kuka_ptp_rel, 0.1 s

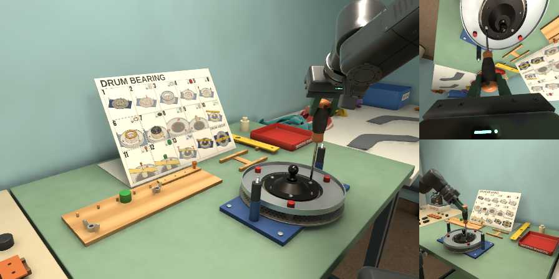R joints 45 5 126 -58 26 82, 246 -354 1077, 12 -64 -76, 98 19 -1, 32. Torso joints 464. Base. Camera 320 348 1239, 24 -91 -34, -96 -27 2

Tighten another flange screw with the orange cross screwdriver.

GRIP(0.2)
